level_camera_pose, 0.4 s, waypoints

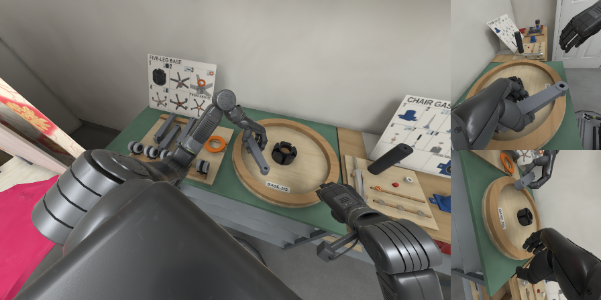R 311 483 152, 40 91 12, -28 0 96, 42, tips 15 18 124, 21 75 125, 4 75 125, -12 76 122, -27 78 110. L 111 493 375, 7 90 -43, -99 0 -17, 25, tips 16 -26 124, 23 -66 125, 5 -66 125, -12 -64 122, -26 -63 109. Base. Head 39 52. Camera 652, 0 80 60, 100 1 0
R578621288540591512472500596042t500500500i500500500m500500500r500500500l500500500 L528623344507590457401500483025t500500500i500500500m500500500r500500500l500500500 B500500500 E500500

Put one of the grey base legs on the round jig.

L551626334487589457404500529009t501458480i498524490m500514495r500507497l501502500
